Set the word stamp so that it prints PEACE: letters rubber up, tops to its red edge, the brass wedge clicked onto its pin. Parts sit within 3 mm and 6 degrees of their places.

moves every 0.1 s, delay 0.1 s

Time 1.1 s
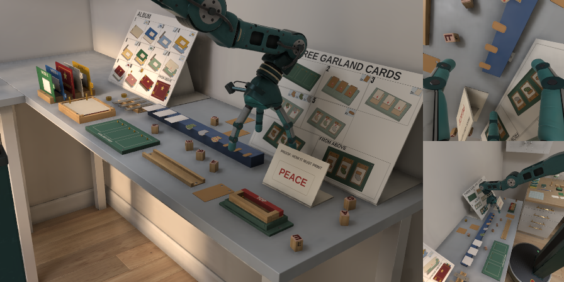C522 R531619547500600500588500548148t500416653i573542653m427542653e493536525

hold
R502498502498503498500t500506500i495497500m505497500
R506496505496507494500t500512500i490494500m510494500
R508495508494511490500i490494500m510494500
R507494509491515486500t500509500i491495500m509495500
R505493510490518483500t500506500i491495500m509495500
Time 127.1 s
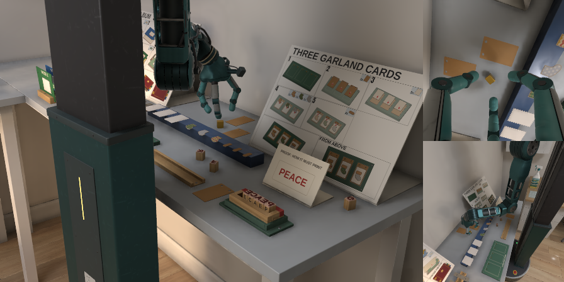C522 R507619612503600498413502450063t500460653i534520652m466520652e479574540

R502500501502492504500
R500506500
R500505500t500499500
R500502500
hold
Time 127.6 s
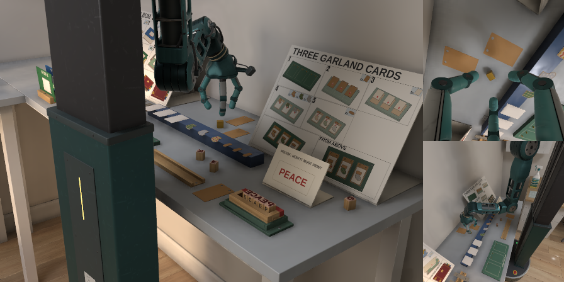C522 R507620613500600500417500444063t500460653i534520652m466520652e479574539

hold
R500506500t500506500i496497500m504498500
R499512500500499500500t500512500i491495500m509495500
R499516500t500512500i490494500m510494500
R500518499t500512500i490494500m510494500
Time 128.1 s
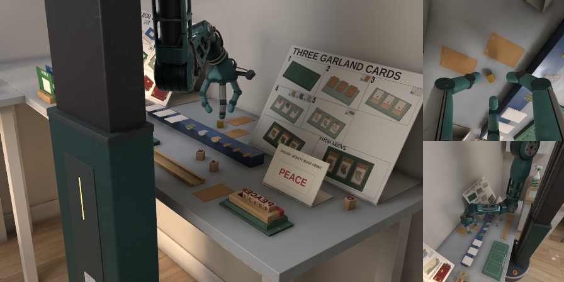C522 R507624613500600500418500443047t500469653i528516652m472516652e479574538

R500517499t500512500i490494500m510494500
R500514500t500511500i490494500m510494500
R500509500t500506500i496498500m505497500
R500505500t500501500i495497500m504498500
Rt500503499i498499499m502499499
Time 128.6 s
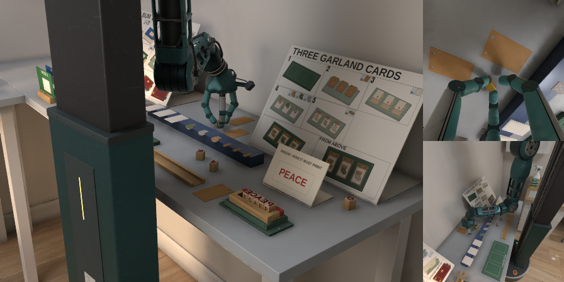C522 R507631613500600500418500443023t500481653i517510653m482510653e479574538

Rt500507497i492496496m508496496
R501501500t500511495i489493494m512493494
Rt500511495i489494494m513492493
R500500500t500511495
Rm513492493
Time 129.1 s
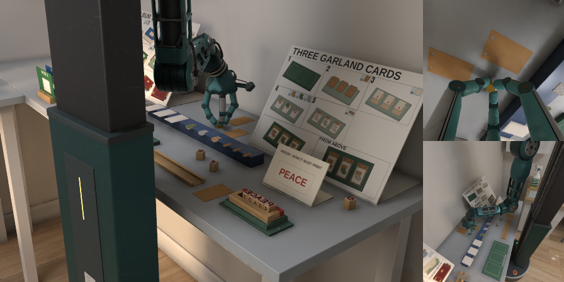C522 R507631613500600500418500443012t500483652i507504647m483510652e479574538

Ri498499499
hold
R500498500
R500489500
R501479497500501500500
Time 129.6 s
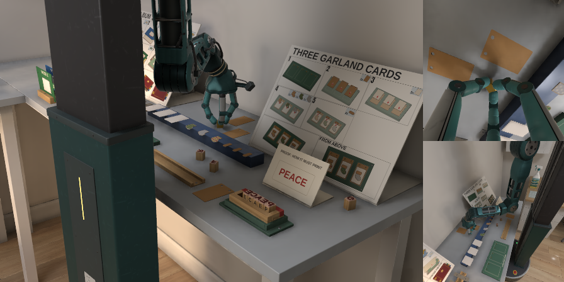C522 R507628613500600500417500444012t500483652i507504647m483510652e479574538

R508470486500509503500
R515467472500517505500
R519473458500524507500
R520482446498529509500
R519491441496532509500
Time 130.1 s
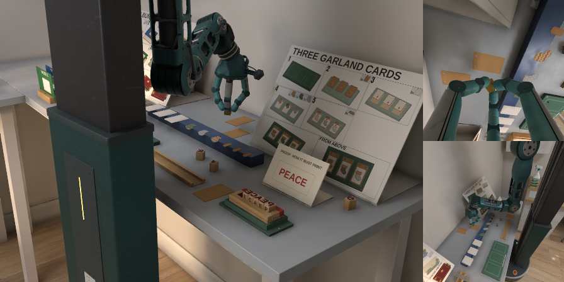C522 R514615595490599502404490475012t500483652i507504647m483510652e477574531

R517498439494533508500
R515501438494535507500
R514501438494536505500
R513501437494537503500
R511500437494538501500
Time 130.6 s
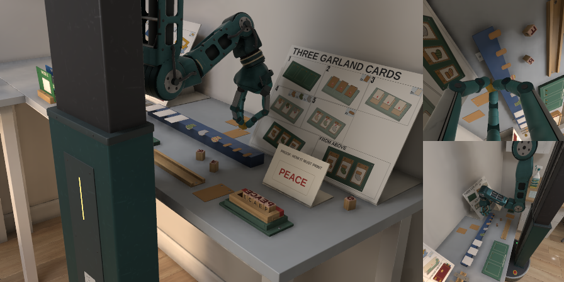C522 R523614558479598506414479547012t500483652i507504647m483510652e469573525

R508499436494540499500
R506498436494541498500
R502499437494542497500
R499501437493542496500
R492502437492541496500
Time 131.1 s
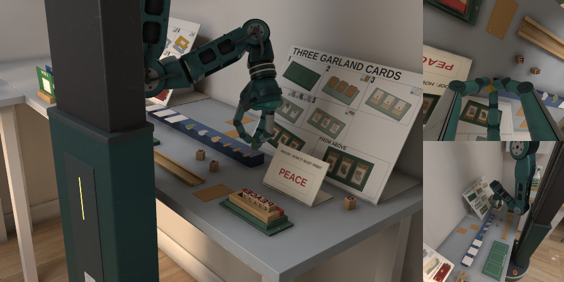C522 R524614526489599510465487593012t500483652i507504647m483510652e462572530

R487502439492540497500
R484502445492537497500
R483504452492532496500
R485509463493525497500t500510496i497499499m513492494
R488512474495518499500
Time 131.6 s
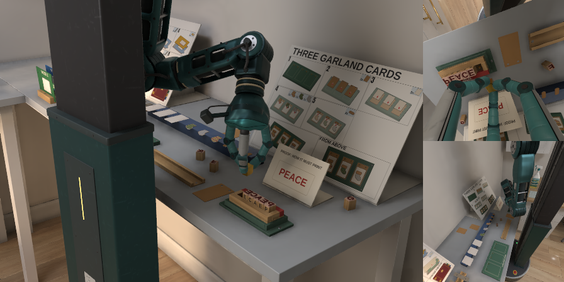C522 R516616499499600502527498596012t500483652i507504647m483510652e461572538

R494512487497509499500
R499511496
R500506499
R500502500
Ri497500498m512492493
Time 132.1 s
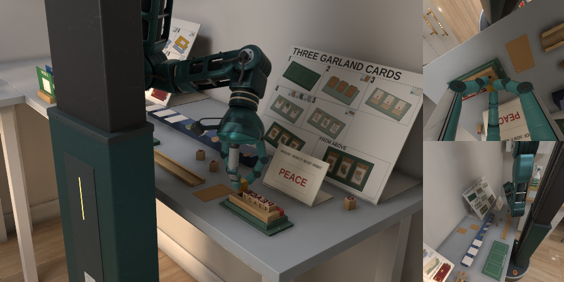C522 R515621495500600500535500594012t500483652i506504648m483510652e461572539

R500500500i497500499m512492494
Rt500509496i498500499m512492494
R501502498t500510495i497500498m512491493
R503504497i497500498m512491493
R502504498500499501500i497500498m512491493
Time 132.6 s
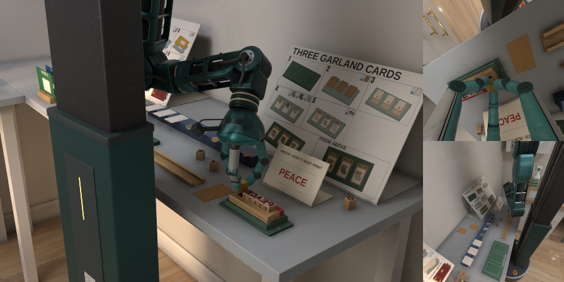C522 R515622495500600500535500594012t500483652i506504647m483510652e462572539

R501503499i497500498m512491493
R500503500500500500500i497500498m512491493
R500504500i497500499m512491494
R500504500i497500499m512491494
R500504500i497500499m512491493
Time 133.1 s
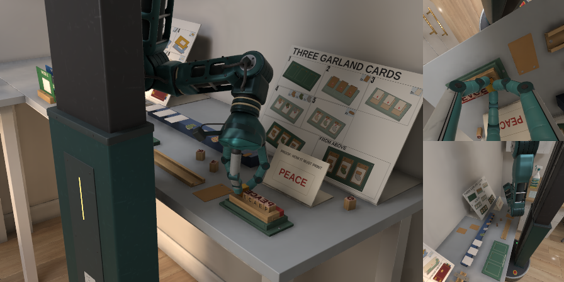C522 R515624495499600500534500594012t500483652i506504647m483510652e462572539

R500503500i497500499m513491493
R500502500i497500499m513491493
Ri497500498m512491493
Ri497500498m512491493
Ri497500498m512491493
Ri497500499m512491493
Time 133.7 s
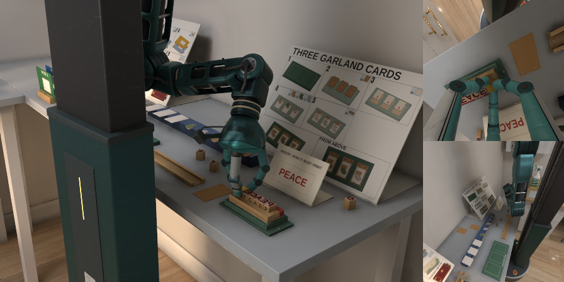C522 R515625495499600500534500594012t500483652i506504647m483510652e462572539

Rt499507496i498500499m509493495
Rt500503499i499500500m503498499
Rt500499500i501500500m499500500
Rt500499500i501501500m499501500
Rt500498500i502501500m499501500
Rt500498499i503502500m498501499
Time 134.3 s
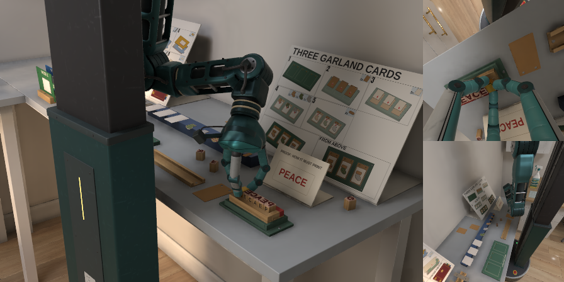C522 R515625495499600500534500594016t500481653i507504647m481511652e462572539

Rt500494500i507504502m495503500
Rt500493500i510506504m495503500
Ri511506504m497502500
Ri509505503
R500499500i506503502
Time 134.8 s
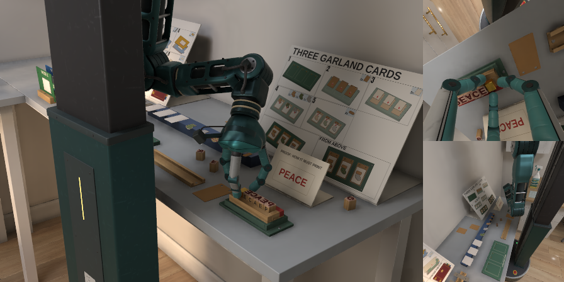C522 R515625495499600500534500594032t500474652i518510651m477513652e462572539

R499493500
R498488499500501499500i502501501
R496490497500503499500
R496494496500504500500
R497497497
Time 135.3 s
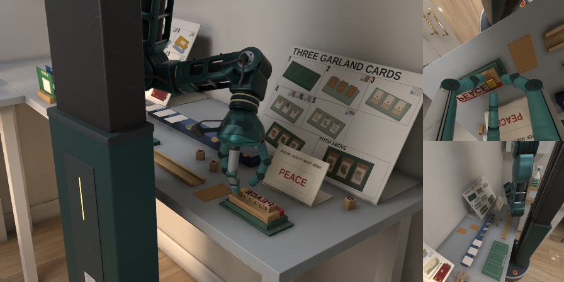C522 R514621494500600500537500593036t500473652i522513652m477513652e462572540

hold
hold
hold
R496501499
R491503499
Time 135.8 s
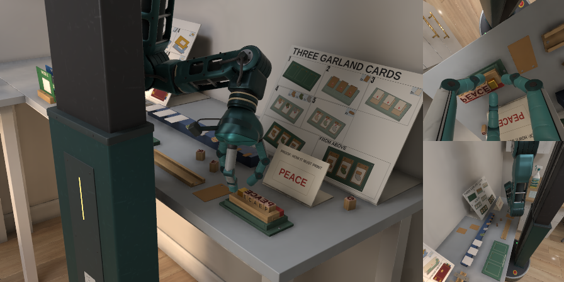C522 R513620493500600500538500593036t500473652i522513652m477513652e462572540

R490504499
R493504499
R496504499500501500500
R498505500
R500506500
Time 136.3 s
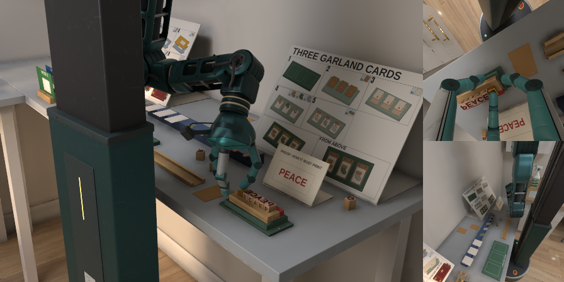C522 R510623493500600500539500592035t500473652i522513652m477513652e460572542

R500506500m500500501
R499507500
R498508500m498501503
R498508500m497502503
R498509500m496502504
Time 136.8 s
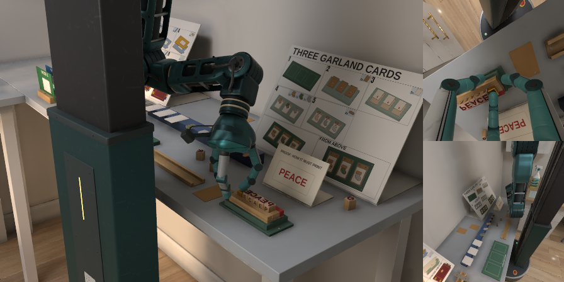C522 R511624493502600500538500592034t500473652i522513652m480512650e460571543

Rm495503505
hold
Rm493504506
Rm492504506
Rm492505507
Rm491505507
Rm490506507
R497507500m489506507
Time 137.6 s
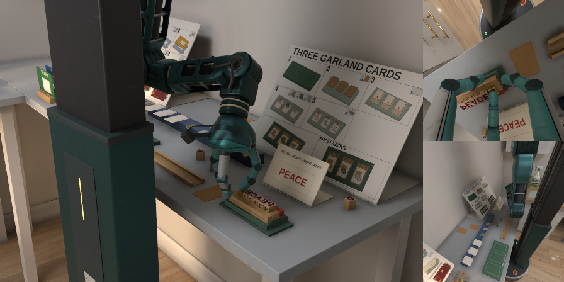C522 R511623493503600500538499592033t500473652i522513652m481511651e460571543

R497504500m488507506
R498500500m488507506
R499498500
R504496501
R508496501m492505502
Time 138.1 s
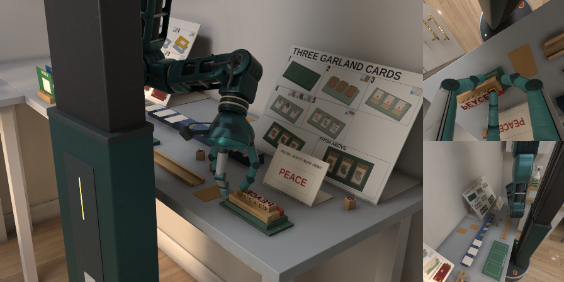C522 R510622493501600500539500592040t500473652i522513652m471517657e460572542

R509497501m500500498
R508498500m501499497
R506499500m504498497
R504499501m505497497
hold
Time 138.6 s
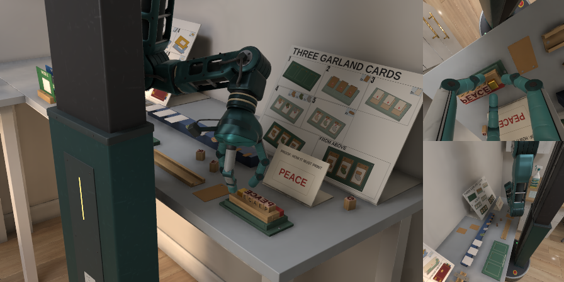C522 R514621493500600500539500592038t500473652i522513652m474515654e463572540

Rm503498499
hold
hold
R501491498t500494500i506503500m495503500
R502480496t500489500i511506500m490506500
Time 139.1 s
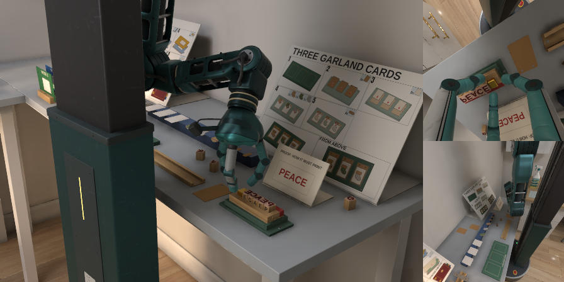C522 R514619493500600500539500592038t500472652i523513652m476514653e463572540

R505471492t500484500i515508500m486508500
R507467488
R508470487
R508476488
R506484491
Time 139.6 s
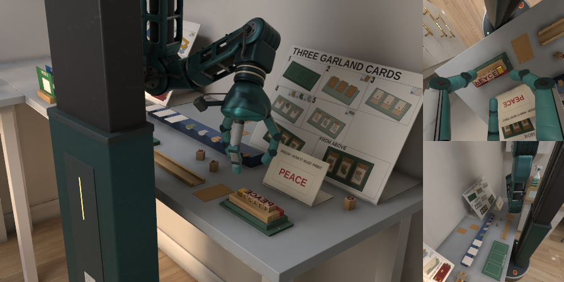C522 R518602487500600500539500592070t500457652i537522652m463522653e473574535

R503490494
R501495498
hold
hold
hold
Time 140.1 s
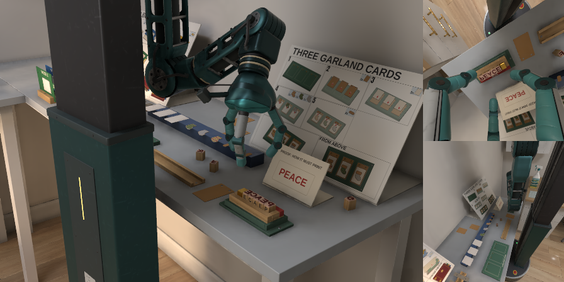C522 R518600486500600500539500592070t500456652i537522652m462522653e476574533

hold
hold
hold
R500500500
hold
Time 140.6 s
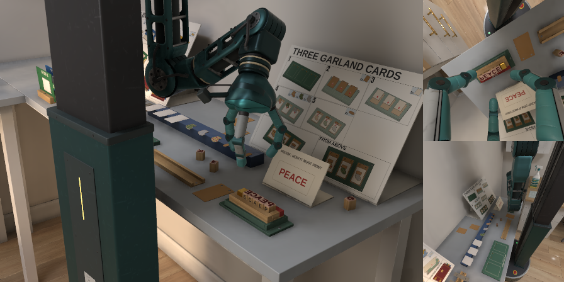C522 R518600486500600500539500592070t500456652i537522652m462522653e476574533

hold
hold
hold
hold
hold
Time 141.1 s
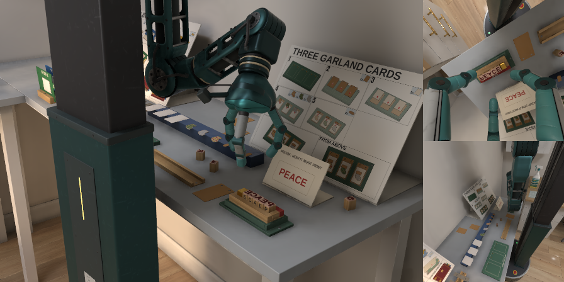C522 R518600486500600500539500592070t500456652i537522652m462522653e476574533

done
